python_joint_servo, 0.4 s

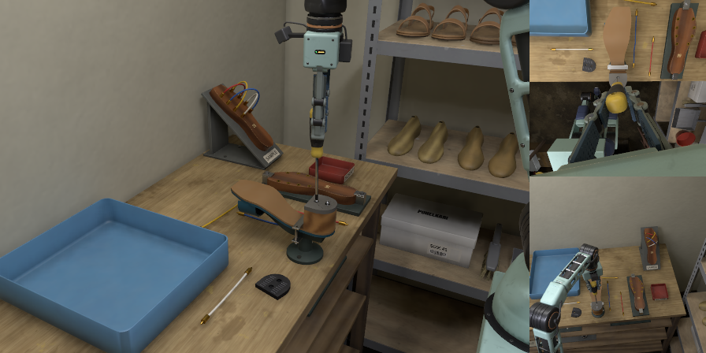R joints -8 15 -36 88 9 80 136, 459 -170 315, -1 0 -100, 26 -96 0, 31. Torso joints 359. Base. Camera 127 677 657, 42 -79 -45, -88 -47 0
arm.servo_j([-0.137, 0.264, -0.631, 1.541, 0.150, 1.392, 2.370])
arm.gripper.move(0.031)
torso.move(0.359)
base.move(0.000, 0.000, 0.000)

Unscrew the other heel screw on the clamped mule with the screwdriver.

arm.servo_j([-0.038, 0.249, -0.507, 1.548, 0.117, 1.384, 1.542])
arm.gripper.move(0.021)
